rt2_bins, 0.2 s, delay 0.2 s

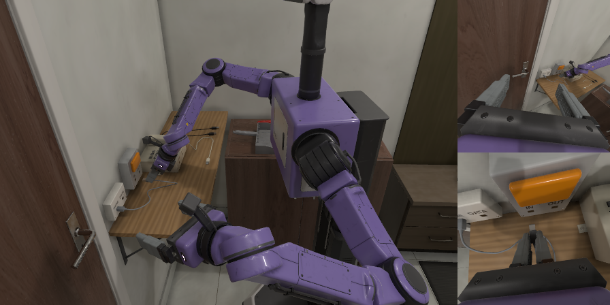R 587 -159 82, 58 -8 -81, -13 -99 0, 14. L 432 421 391, 70 -66 -28, -68 -74 4, 94. Base. Camera 324 887 839, -3 -84 -54, -100 6 -4

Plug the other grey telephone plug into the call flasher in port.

0 130 127 128 128 128 128 255 128 128 128 128 128 128 0 128 128 128
